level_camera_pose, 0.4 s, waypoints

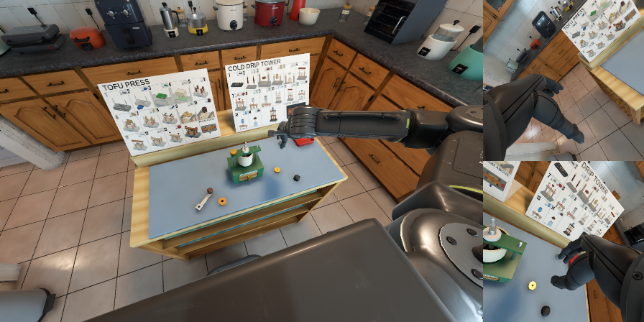R 149 458 418, -1 100 0, 3 0 100, 33, tips 13 17 104, 20 63 106, 6 62 105, -8 34 55, -18 33 50. L -547 278 46, 0 100 0, 29 0 -96, 81, tips 13 10 103, 18 -89 104, 3 -89 105, -11 -90 102, -24 -88 86. Base. Head -17 54. Camera 1464, 0 81 58, 100 0 0
R537615354499600500503500600033t500500500i500500500m500500500r500500500l500500500 L363569261500600500529500404081t500500500i500500500m500500500r500500500l500500500 B500500500 E500500

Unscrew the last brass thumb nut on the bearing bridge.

R522608353499600500556500583033t499500500
